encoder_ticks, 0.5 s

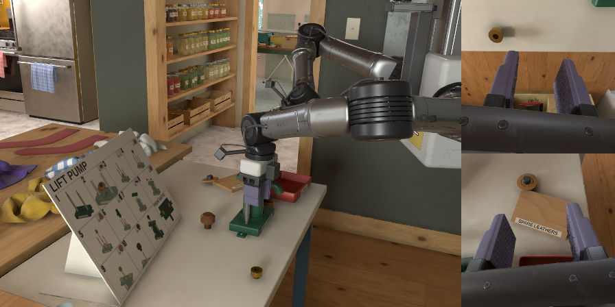R joints 112 40 -126 134 39 -86 -59, 494 -213 213, 75 -25 -62, -32 -95 0, 57. L joints 106 45 -119 107 96 -70 -152, 509 240 159, 1 0 -100, -49 -87 0, 41. Torso joints 304. Base. Camera 534 1226 617, 4 -94 -33, -100 -5 3
3322,2507,610,3569,2487,1070,1380,57,3259,2563,693,3261,3143,1248,319,41,304,0,0,2048

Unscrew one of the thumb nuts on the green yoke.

3323,2508,610,3569,2487,1070,1380,57,3273,2396,763,3187,3216,1204,300,41,304,0,0,2048
